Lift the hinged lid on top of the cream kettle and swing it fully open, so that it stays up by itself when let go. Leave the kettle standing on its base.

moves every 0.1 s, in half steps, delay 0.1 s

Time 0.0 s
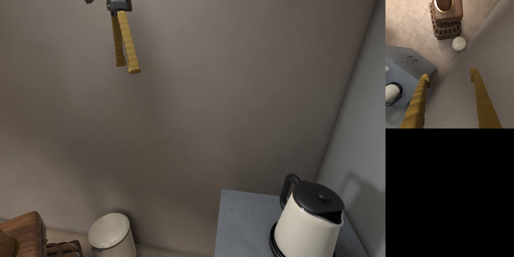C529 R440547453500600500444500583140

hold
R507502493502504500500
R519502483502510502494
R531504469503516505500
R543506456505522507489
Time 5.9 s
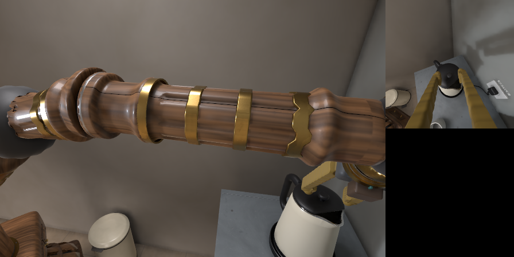C529 R583599343527579555590500456059

R506520513
R505512509
R501504504
hold
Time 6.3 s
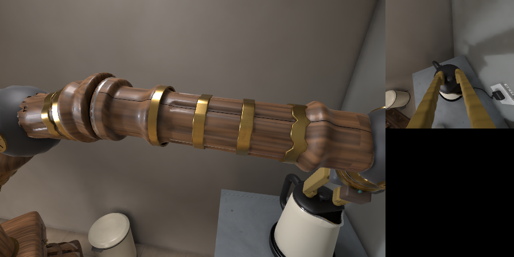C529 R585604346527579555590500456039

R500498500
R500498500500500500471
hold
R500500500
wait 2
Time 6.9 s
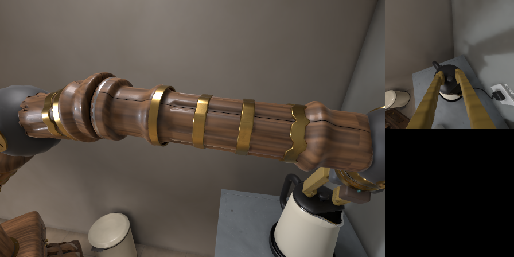C529 R585604347527579555590500456039

hold
hold
hold
hold
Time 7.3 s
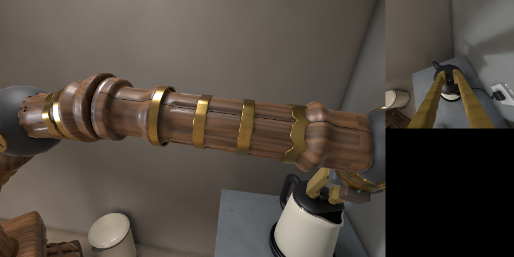C529 R585604347527579555590500456022

hold
hold
hold
R500494502490500498500
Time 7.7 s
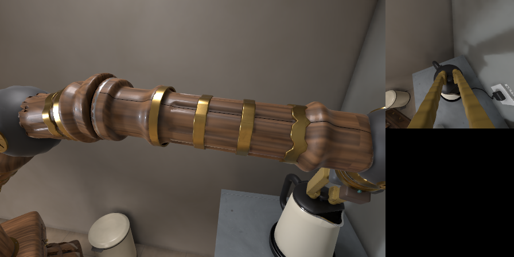C529 R585604347527579555590500456021

R499488504482500497500
R499482508472500496500
R498482510466500495500
R498480512464500494500
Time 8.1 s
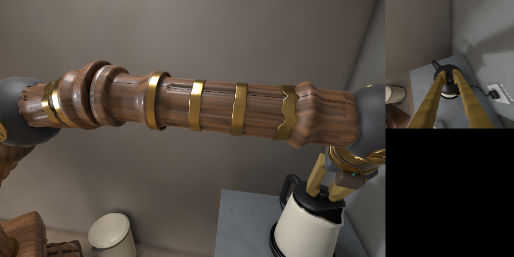C529 R585602347529584545590493456021

R498482514466500495500
R497482516466502497500
R497484516464502496500
R497484518464500494500
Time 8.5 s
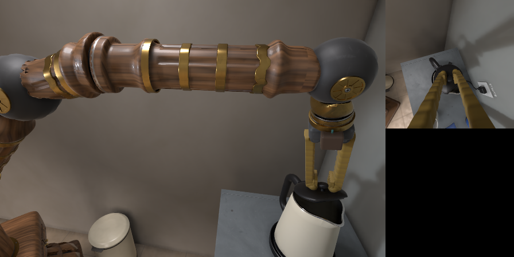C529 R585598350533592522589478460021

R497484518464500494500
R497488520466500495500
R497488520466500495500
R497490522464500494500
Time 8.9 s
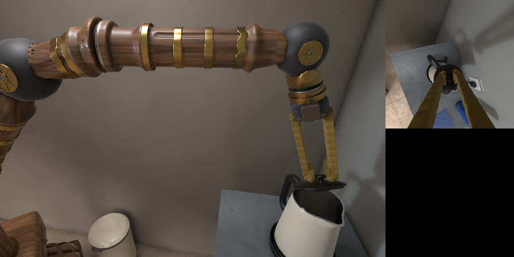C529 R584595353537593496588464468021

R497492522464502496500
R497492522466502497500
R497494522466500495500
R497496522464500494500
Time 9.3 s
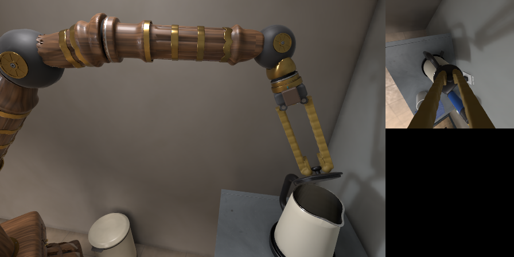C529 R583593358540587472586453479021

R497498522464500496500
R497498522466500497500
R497500522466500497500
R497502520470500497500
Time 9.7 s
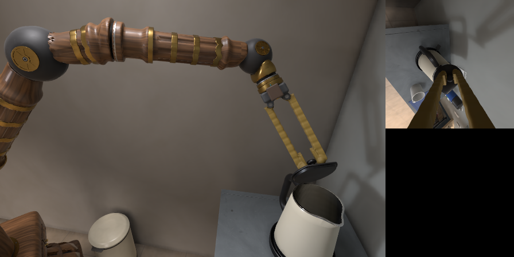C529 R583592363544574450584446492021

R497502516474500498500
R498502510482500499500
R499500506488500498500
R500500502
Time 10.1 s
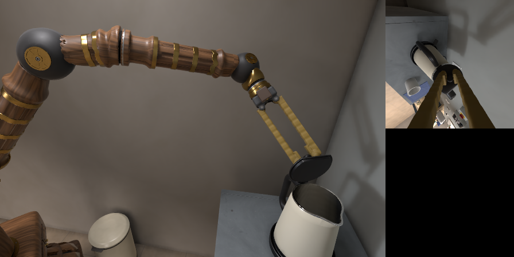C529 R582593366546562436582443503021

hold
hold
R500500500500498502514
hold
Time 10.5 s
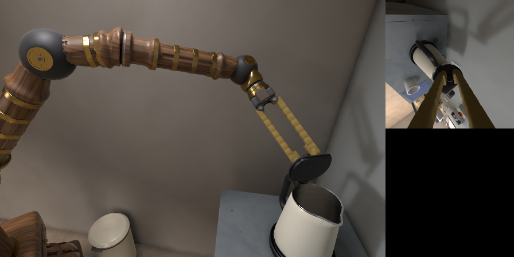C529 R582593367546560435582443505021

R500500498500500500500
hold
hold
hold
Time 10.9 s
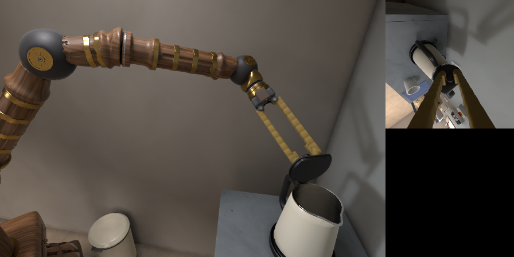C529 R582593367546560435582443505030

hold
hold
R497494506500500500540
R491486517500500500540
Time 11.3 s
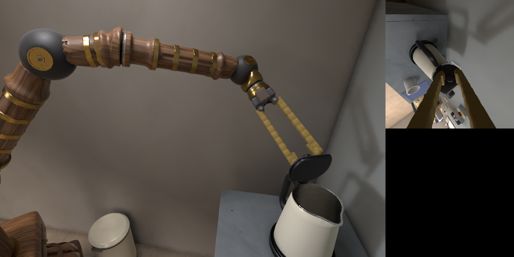C529 R582593367546560435582443505035

R485468530500500500540
R482448540500500500540
R481434542500500500540
R482426538500500502540
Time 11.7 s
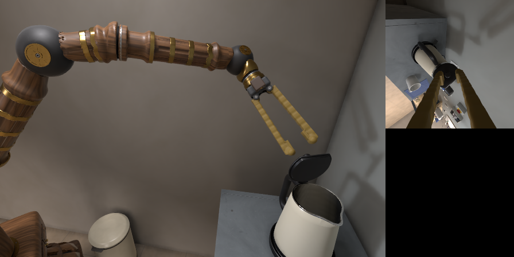C529 R579584374546560435582443505046

R485428528500500502540
R491436521500500500540
R493448517500500498540
R494462511500500500540
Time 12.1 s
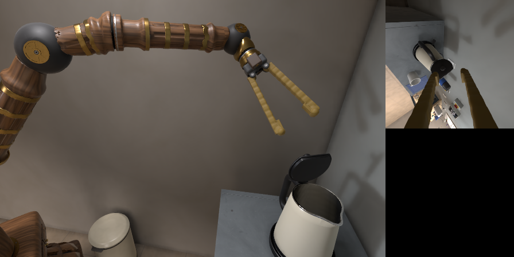C529 R576570380546560435582443505082

R495476505498500500540
R500490502498500500540
R500496502500500500536
hold
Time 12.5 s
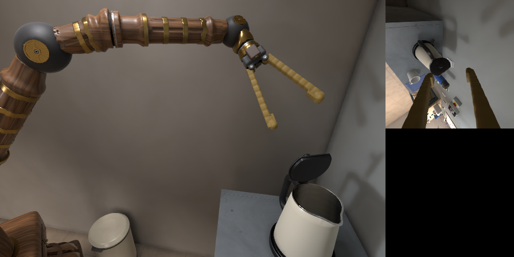C529 R575565381546560435582443505118

hold
hold
hold
hold
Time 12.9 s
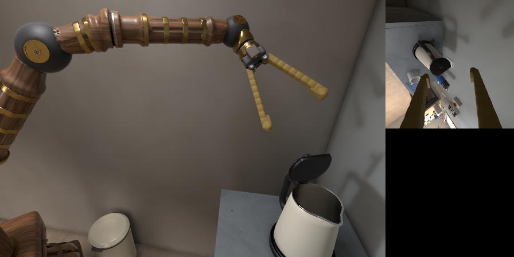C529 R575565381546560435582443505140

hold
hold
hold
hold
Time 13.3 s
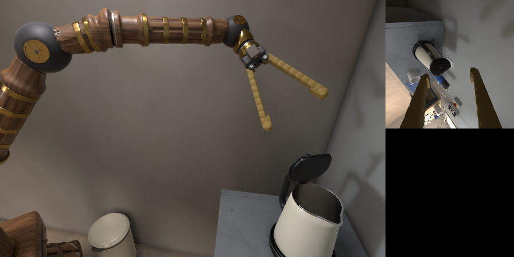C529 R575565381546560435582443505140

hold
hold
hold
hold
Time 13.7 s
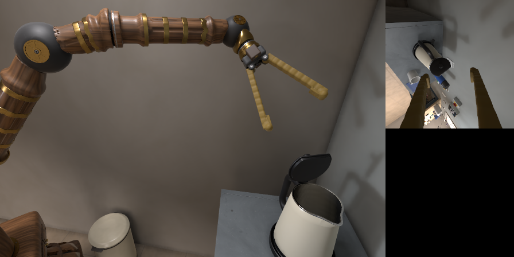C529 R575565381546560435582443505140

done
